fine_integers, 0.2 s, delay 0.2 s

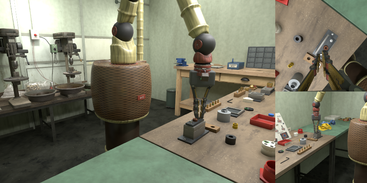R 587 -24 907, 1 0 -100, -77 -64 -1, 8. Base. Camera 963 -682 1174, -74 63 -23, 65 76 -1
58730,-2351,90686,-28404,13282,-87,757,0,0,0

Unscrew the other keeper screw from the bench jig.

58607,-2240,90627,-28160,13855,-109,2257,11,7,0
